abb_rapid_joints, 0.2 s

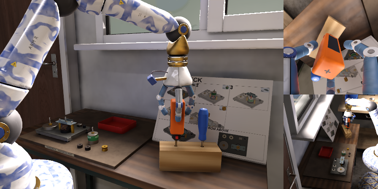R joints -2 24 -23 88 11 69 -71, 530 -120 182, 3 2 -100, 67 74 3, 64, tips 0 -39 147, 35 20 147, -34 20 146. Torso joints 373. Base. Camera 45 -561 377, 60 77 -20, 79 -62 -1
MoveAbsJ [-2.0,23.6,-23.0,87.9,11.2,69.0,-71.1], vmax, fine, tool0;
g_MoveTo 63.5;
Set_thumb [0.0,-39.5,146.6];
Set_index [34.8,19.9,146.9];
Set_middle [-34.3,19.9,146.4];
Set_torso [372.6];
Set_base [0.0,0.0,0.0];

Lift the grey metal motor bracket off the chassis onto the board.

MoveAbsJ [-1.8,21.8,-23.0,81.3,10.1,77.3,-69.7], vmax, fine, tool0;
g_MoveTo 63.9;
Set_thumb [0.0,-39.7,146.6];
Set_index [35.1,20.1,147.0];
Set_middle [-34.4,20.1,146.4];
Set_base [0.3,-0.1,0.0];
